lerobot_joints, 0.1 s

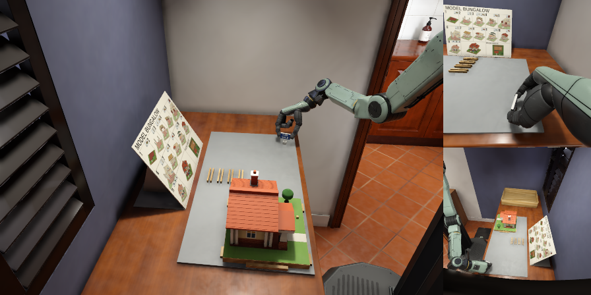R joints 53 23 61 47 -80 -43, 537 -301 60, 5 51 -86, 100 -9 0, 23, tips 19 26 148, 20 84 150, 8 53 85, -13 49 76. Torso joints 811. Base. Camera 419 915 809, 27 -78 -57, -95 -32 -1
{"j1.pos": 52.7, "j2.pos": 23.4, "j3.pos": 61.1, "j4.pos": 47.1, "j5.pos": -80.2, "j6.pos": -43.4, "grip.pos": 20, "thumb_x.pos": 19.4, "thumb_y.pos": 26.5, "thumb_z.pos": 148.5, "index_x.pos": 20.0, "index_y.pos": 84.2, "index_z.pos": 150.2, "middle_x.pos": 8.4, "middle_y.pos": 52.8, "middle_z.pos": 85.3, "ring_x.pos": -13.3, "ring_y.pos": 48.7, "ring_z.pos": 75.9, "t1.pos": 810.7, "forward.pos": 0.0, "left.pos": 0.0, "turn_left.pos": 0.0}

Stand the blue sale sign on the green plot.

{"j1.pos": 52.7, "j2.pos": 23.4, "j3.pos": 61.1, "j4.pos": 47.1, "j5.pos": -80.2, "j6.pos": -43.4, "grip.pos": 7, "thumb_x.pos": 20.6, "thumb_y.pos": 43.2, "thumb_z.pos": 145.6, "index_x.pos": 22.1, "index_y.pos": 68.2, "index_z.pos": 146.2, "middle_x.pos": 8.4, "middle_y.pos": 52.9, "middle_z.pos": 82.0, "ring_x.pos": -13.3, "ring_y.pos": 48.8, "ring_z.pos": 73.8, "t1.pos": 810.7, "forward.pos": 0.1, "left.pos": 0.0, "turn_left.pos": 0.0}
